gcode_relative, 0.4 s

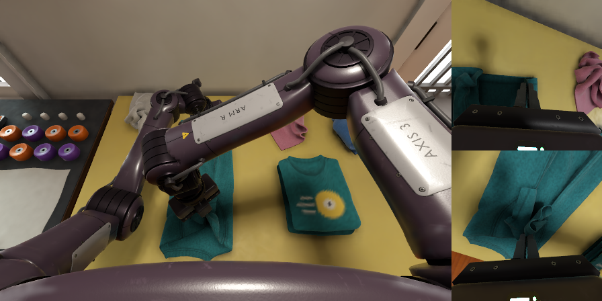R 317 59 838, -1 -15 -99, 62 -78 11, 3. L 657 27 817, 37 -33 -87, 0 -93 36, 3. Base. Head 0 56. Camera 127 1 1419, 55 0 -83, 0 -100 0

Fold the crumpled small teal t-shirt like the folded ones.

T1 G91 G1 X-0.5 Y10.1 Z-25.9 A-1.2 B0.3 C5.9 S5.9
T2 G91 G1 X0.2 Y6.2 Z-13.2 A-3.4 B0.1 C-0.1 S0.0
